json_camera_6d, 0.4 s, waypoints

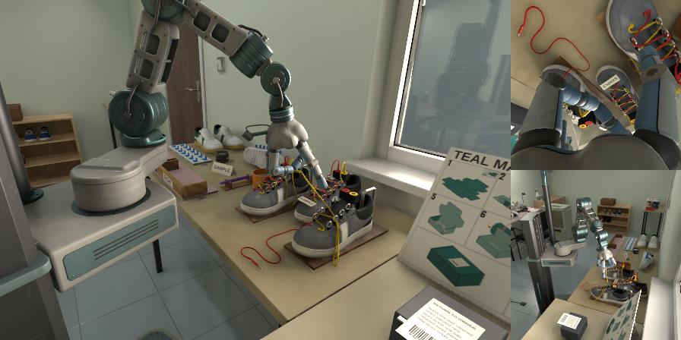R 102 16 788, 22 89 40, 76 -41 51, 0, tips 0 -7 128, 99 0 155, 0 8 128, -100 0 154. Base. Camera 456, 0 -94 -35
{"arm": {"position": [0.102, 0.016, 0.788], "rotation": [-0.617, -0.192, 0.763, 0.757, -0.411, 0.508], "gripper": 0.000, "thumb": [0.000, -0.007, 0.128], "index": [0.099, 0.000, 0.155], "middle": [0.000, 0.008, 0.128], "ring": [-0.100, 0.000, 0.154]}, "base": [0.000, 0.000, 0.000]}

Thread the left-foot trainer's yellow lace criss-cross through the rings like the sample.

{"arm": {"position": [-0.019, -0.020, 0.799], "rotation": [-0.730, -0.195, 0.655, 0.681, -0.300, 0.668], "gripper": 0.000, "thumb": [0.000, 0.000, 0.121], "index": [0.101, 0.000, 0.154], "middle": [0.000, -0.004, 0.117], "ring": [-0.100, 0.000, 0.154]}, "base": [0.000, 0.000, 0.000]}
